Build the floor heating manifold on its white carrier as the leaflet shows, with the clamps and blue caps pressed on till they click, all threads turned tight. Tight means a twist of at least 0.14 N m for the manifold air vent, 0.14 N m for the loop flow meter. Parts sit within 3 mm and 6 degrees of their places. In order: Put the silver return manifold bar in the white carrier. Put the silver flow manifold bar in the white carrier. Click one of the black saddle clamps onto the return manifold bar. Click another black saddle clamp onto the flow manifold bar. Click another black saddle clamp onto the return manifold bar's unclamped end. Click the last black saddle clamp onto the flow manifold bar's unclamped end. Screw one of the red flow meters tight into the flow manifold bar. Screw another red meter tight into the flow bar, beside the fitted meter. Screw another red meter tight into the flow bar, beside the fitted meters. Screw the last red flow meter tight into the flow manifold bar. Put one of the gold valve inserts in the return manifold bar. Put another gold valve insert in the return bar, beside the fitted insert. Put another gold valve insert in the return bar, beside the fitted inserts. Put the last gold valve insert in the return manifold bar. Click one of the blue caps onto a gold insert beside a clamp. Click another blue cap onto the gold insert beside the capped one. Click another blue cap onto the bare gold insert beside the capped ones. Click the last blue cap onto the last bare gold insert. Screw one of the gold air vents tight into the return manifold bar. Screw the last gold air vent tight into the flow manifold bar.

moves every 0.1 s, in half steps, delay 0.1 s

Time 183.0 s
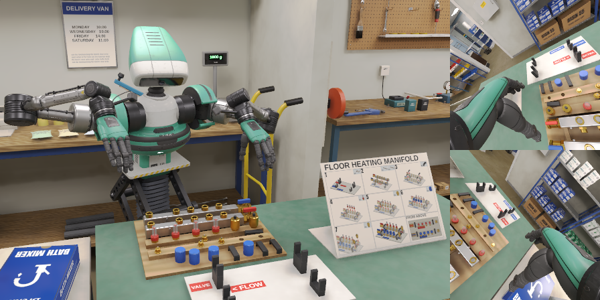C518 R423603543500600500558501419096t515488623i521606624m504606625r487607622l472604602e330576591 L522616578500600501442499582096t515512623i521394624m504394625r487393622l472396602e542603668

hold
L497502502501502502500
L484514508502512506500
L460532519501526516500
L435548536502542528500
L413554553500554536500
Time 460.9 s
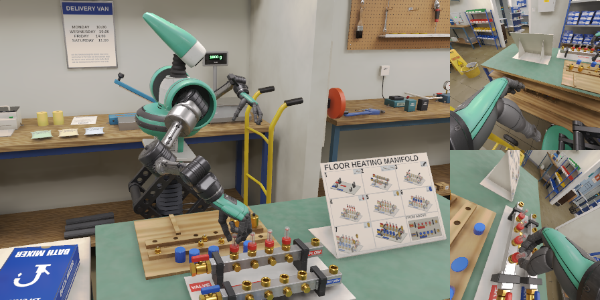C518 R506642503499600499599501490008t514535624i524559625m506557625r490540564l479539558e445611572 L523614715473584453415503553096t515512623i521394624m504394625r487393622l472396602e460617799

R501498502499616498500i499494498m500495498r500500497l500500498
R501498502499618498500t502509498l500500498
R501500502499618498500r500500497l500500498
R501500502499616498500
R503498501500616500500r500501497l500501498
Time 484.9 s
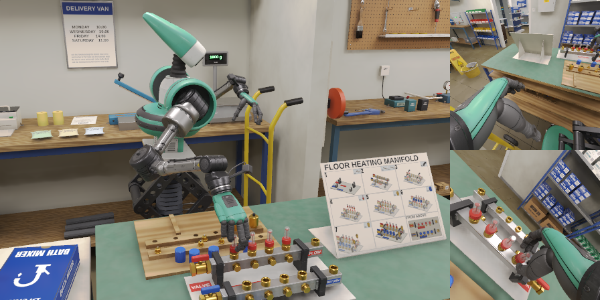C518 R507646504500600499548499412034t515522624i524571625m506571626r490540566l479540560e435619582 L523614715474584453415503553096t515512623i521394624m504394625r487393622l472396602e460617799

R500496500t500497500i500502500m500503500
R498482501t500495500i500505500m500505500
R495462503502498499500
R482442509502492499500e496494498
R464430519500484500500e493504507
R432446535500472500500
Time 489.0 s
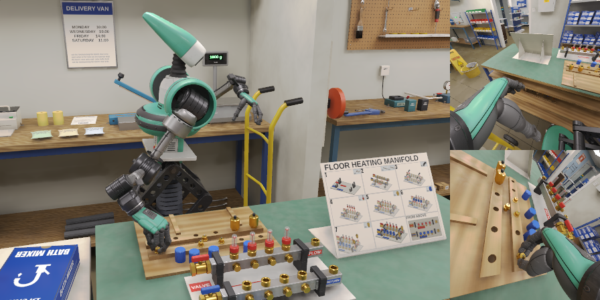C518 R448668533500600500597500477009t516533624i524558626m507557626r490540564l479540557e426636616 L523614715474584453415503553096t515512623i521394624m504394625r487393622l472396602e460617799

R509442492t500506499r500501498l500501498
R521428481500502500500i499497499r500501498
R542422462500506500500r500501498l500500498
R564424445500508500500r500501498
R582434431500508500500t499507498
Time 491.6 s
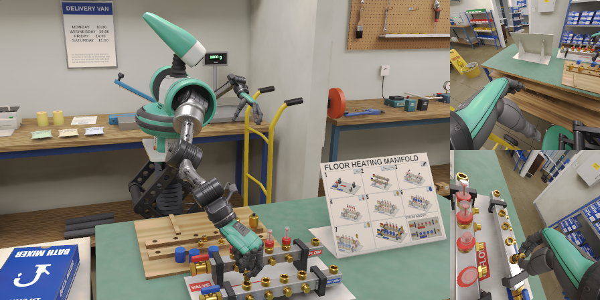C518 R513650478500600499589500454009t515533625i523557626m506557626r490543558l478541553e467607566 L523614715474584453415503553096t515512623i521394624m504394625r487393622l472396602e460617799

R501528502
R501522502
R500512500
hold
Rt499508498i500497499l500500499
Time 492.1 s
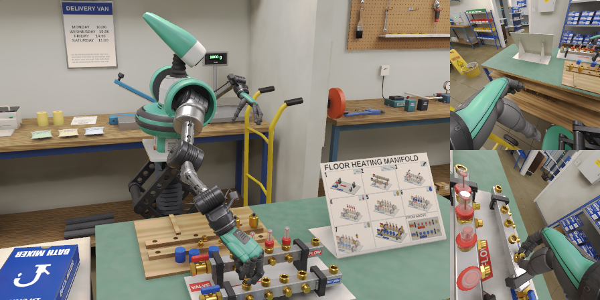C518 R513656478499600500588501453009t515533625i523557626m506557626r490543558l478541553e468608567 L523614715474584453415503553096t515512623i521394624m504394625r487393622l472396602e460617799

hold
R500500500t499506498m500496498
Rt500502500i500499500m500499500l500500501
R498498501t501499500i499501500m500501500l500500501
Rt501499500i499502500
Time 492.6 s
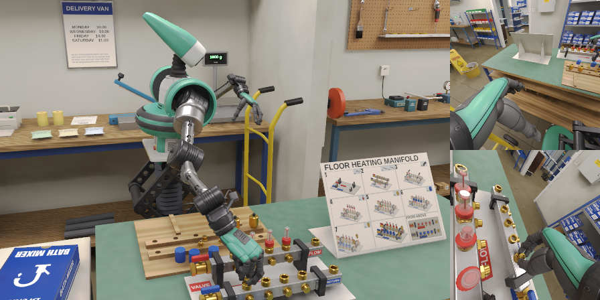C518 R513656478499600500588501453010t514533625i524557626m506557626r490543557l478541552e468608567 L523614715474584453415503553096t515512623i521394624m504394625r487393622l472396602e460617799

Rt500498500i499503500m500502500
Rt500498500i500503500m500502500
Rt500495500i500506500m500507500r500499501l501500501
Rt500490500i500510500m500512500r500500503l501499504
Rt500486500i500514500m500516500r500500504l500500503
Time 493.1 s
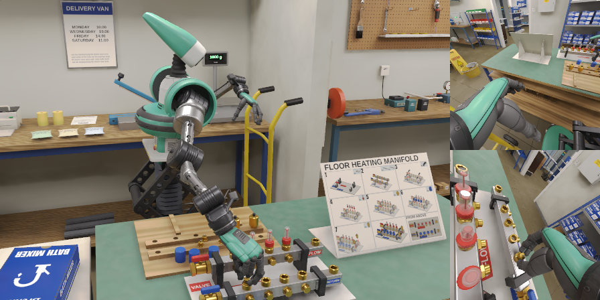C518 R513656478499600500588501453020t515528625i523563626m506563626r490542558l478541553e468608567 L523614715474584453415503553096t515512623i521394624m504394625r487393622l472396602e460617799

Rt500491500r500500504l500500503
Rt500495499m500506499r499500503l500500502
hold
Rr500500502l500500501
Rl500499501
hold
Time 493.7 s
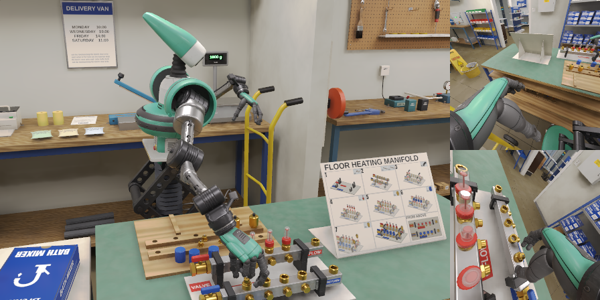C518 R513656478499600500588501453044t515517624i523576626m506576625r490542564l478540558e468608567 L523614715474584453415503553096t515512623i521394624m504394625r487393622l472396602e460617799

R500498500r500499501
R500494500l501500501
R500482500r500499501l501500501
R499468503500498500500r500499501
R497450507500496500500l500499501
R494436513500492500500
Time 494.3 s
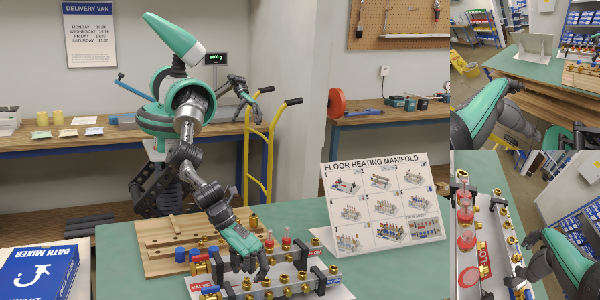C518 R513650479499600500589501454044t515517624i523576626m506576625r490540566l479539559e466607567 L523614715474584453415503553096t515512623i521394624m504394625r487393622l472396602e460617799

R483422533500478500500
R473416554500462500500
R460428577500446500500
R452450597503434501500
R447474608503426501500
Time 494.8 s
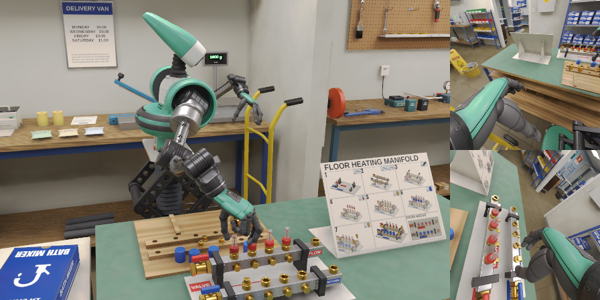C518 R505632494499600498599501489044t515517624i523576626m506576625r490540566l478539560e456610569 L523614715473584453415503553096t515512623i521394624m504394625r487393622l472396602e460617799

R444492611503422501500e445520522
R443512610504422499500e431510527
R443524610504422499500e423502529
R445536609504424499500e424500534
R447550605504426499500e434506539
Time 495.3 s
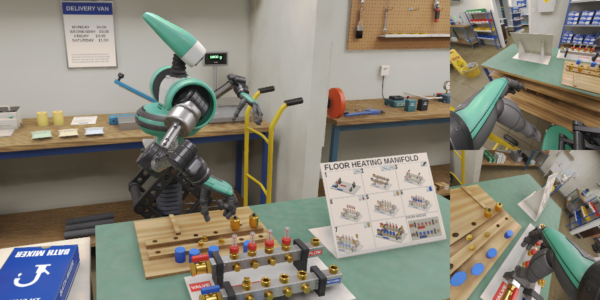C518 R491635523499600497584502554044t515517624i523576626m506576625r490540566l478539560e438613577 L523614715473584453415503553096t515512623i521394624m504394625r487393622l472396602e460617799

R453562596504432499500e440504540
R458572585503440501500e451506538
R467576565503456501500
R478568543503470498500
R489556524503482498500
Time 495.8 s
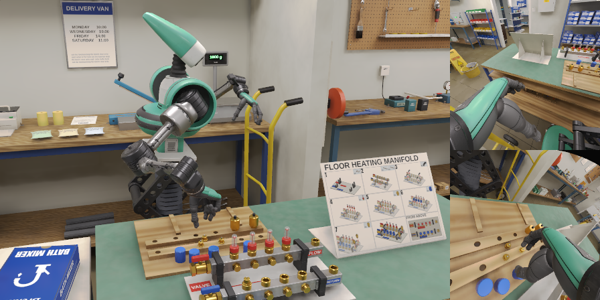C518 R481652542500600498551501586044t515517624i523576626m506576625r490540566l478539560e427616586 L523614715474584453415503553096t515512623i521394624m504394625r487393622l472396602e460617799

R495540511
R499522503501498502500
R500508500
R501502502
hold
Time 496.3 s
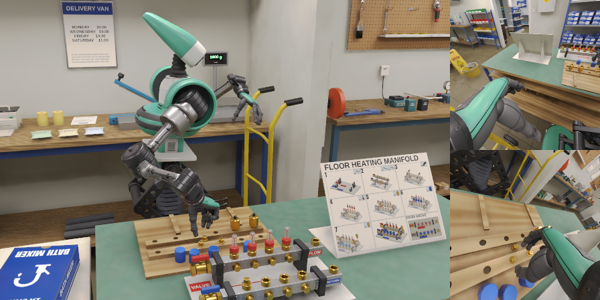C518 R481658543500600499547501588044t515517624i523576626m506576625r490540566l478539560e427618588 L523614715474584453415503553096t515512623i521394624m504394625r487393622l472396602e460617799

hold
hold
R499514498t500505500i501495500m500495500
R499530498
R500540500i500494500m500495500
R502538499t500504500i500494500m500495500
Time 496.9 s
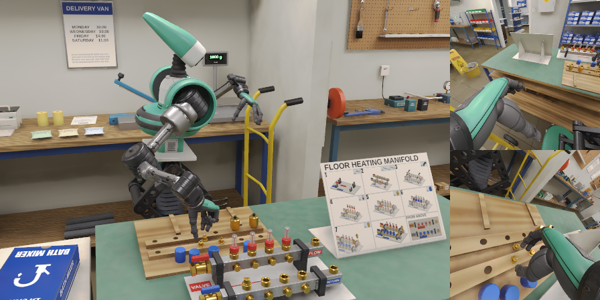C518 R481662543500600499547501588036t515521624i524571626m506572625r490540566l478539560e428619588 L523614715474584453415503553096t515512623i521394624m504394625r487393622l472396602e460617799

R500534500i500494500m500495500
R500526500t500503500i500494500m500495500
R500516500t500503500i500494500m500495500
R500504500t500504500i500494500m500495500
Rt500504500i500494499m500495500
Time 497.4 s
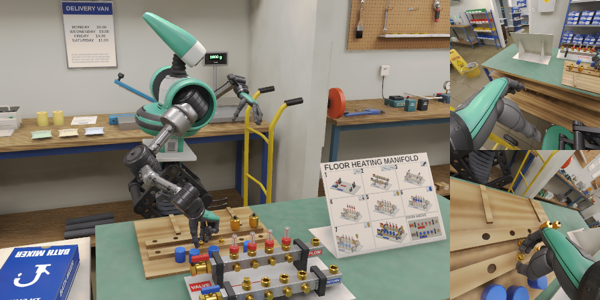C518 R481669543500600499547501588023t515525624i524562626m506565625r490540566l478539560e428621589 L523614715474584453415503553096t515512623i521394624m504394625r487393622l472396602e460617799

Rt500504500i500494499m500495500
Rt500504500i500494500m500495500
Rt500504500m500495500
Rt500504500i499501500m500495500
Rt500499500m500495500
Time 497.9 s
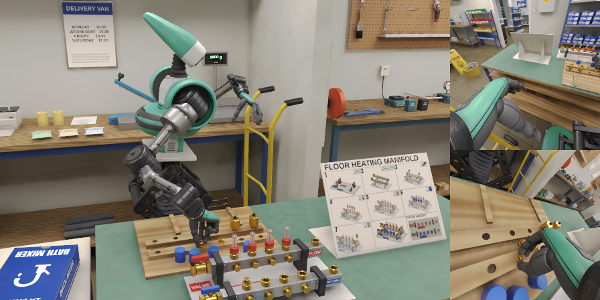C518 R481669543500600499547501588011t515531624i524556626m506557625r490540566l478539560e428621589 L523614715474584453415503553096t515512623i521394624m504394625r487393622l472396602e460617799

Rt500501499i499497499m500499499
Rt500506499i499493499m500498499r500500499l501501498
Rt500507499i500494499r500500497l501500497
Ri500496499m500498499l501500497
Rr500500497l500500497
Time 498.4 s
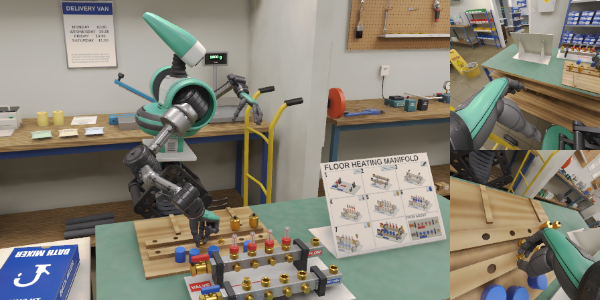C518 R481668543500600499547501588009t515531624i524555626m506556626r490540564l479539558e428621589 L523614715474584453415503553096t515512623i521394624m504394625r487393622l472396602e460617799

Rr500500497
Rl500501498
hold
Rr500501499l500501499
R500498500t501505498i498496498r500501499
R500484500t501506498
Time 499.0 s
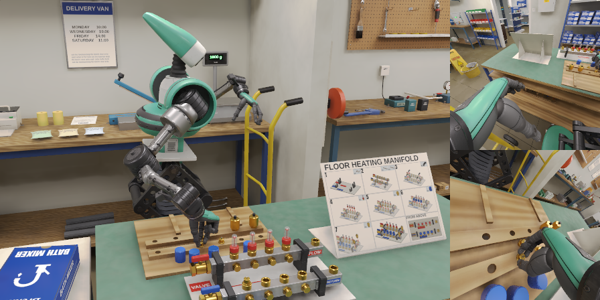C518 R481668543500600499547501588009t515532624i525555626m506556625r490541560l479540555e428621589 L523614715474584453415503553096t515512623i521394624m504394625r487393622l472396602e460617799

R502464499r500501499l500500499
R502442496500502500500
R506428491500506500500
R516412477500516500500
R526402463500528500500i499495499r499500499
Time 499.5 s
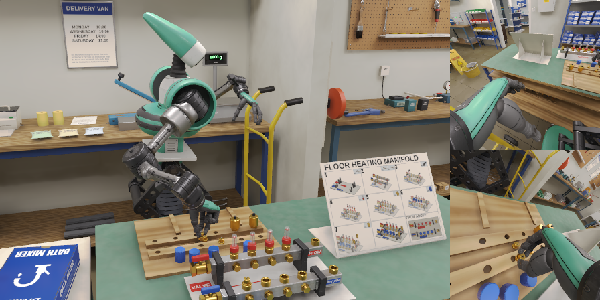C518 R482656542500600499550501587009t515532624i524555626m506556625r490542559l478540554e428617586 L523614715474584453415503553096t515512623i521394624m504394625r487393622l472396602e460617799

R538404446500540500500m500497499
R548414432500548500500t502507498l500501499
R558426421500556500500r500501499
R563438415500564500500
R566452408499568498500i499494498e542466462
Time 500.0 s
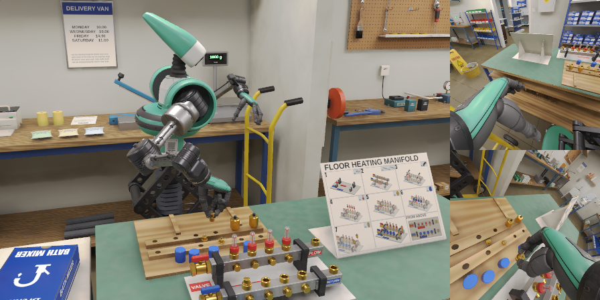C518 R494633526500600500580500559009t516532624i524555626m506556625r490542558l478541553e438609575 L523614715474584453415503553096t515512623i521394624m504394625r487393622l472396602e460617799

R568466404499570498500e546470467
R571480400498574501500e561486472
R573494401498574501500e571498477
R573514401497572499500e572502481
R568532404496570501500
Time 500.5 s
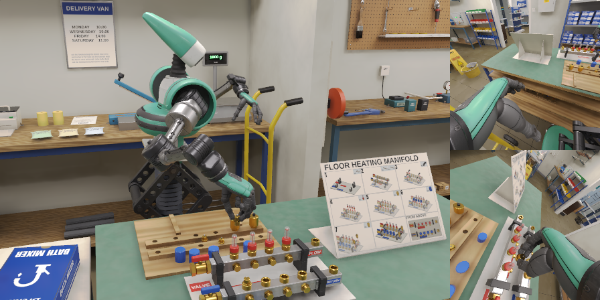C518 R512627501500600501600500500009t516532624i524555626m506556625r490542558l478541553e454604567 L523614715474584453415503553096t515512623i521394624m504394625r487393622l472396602e460617799

R559554415496562501500
R549572429496552501500
R533580452496536501500
R519574471496522501500
R507558486497510499500
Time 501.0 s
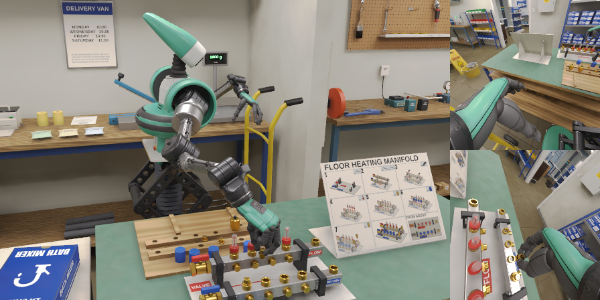C518 R525643483500600500590500456009t516532624i524555626m506556625r490542558l478541553e466604565 L523614715474584453415503553096t515512623i521394624m504394625r487393622l472396602e460618799

R503542493497504499500
R500524500
R500510500
Rt500505499i499495498m500499499
R500500500r500499501l501499501
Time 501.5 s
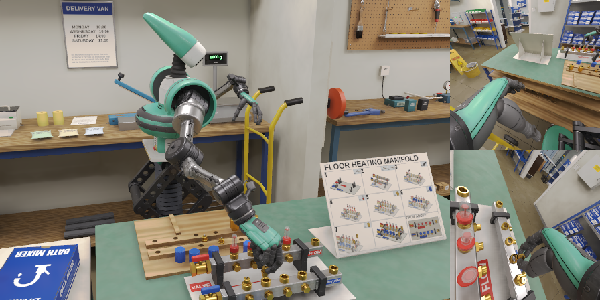C518 R526650482500600499588500453009t516532624i524555626m506556625r490542558l478541553e467606566 L523614715474584453415503553096t515512623i521394624m504394625r487393622l472396602e460618799

hold
Rt501505499
R500500500
R501506502501500497500
R501514502503500493500
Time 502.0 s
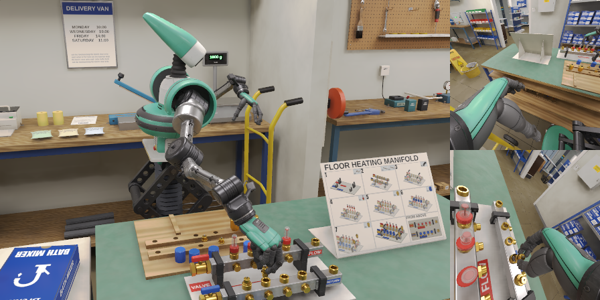C518 R526651482500600499589499454009t515531624i524554626m506556625r490541559l479540553e467606566 L523614715474584453415503553096t515512623i521394624m504394625r487393622l472396602e461618799

R501518502
R501518502
R500518500
R500516500
R500508500
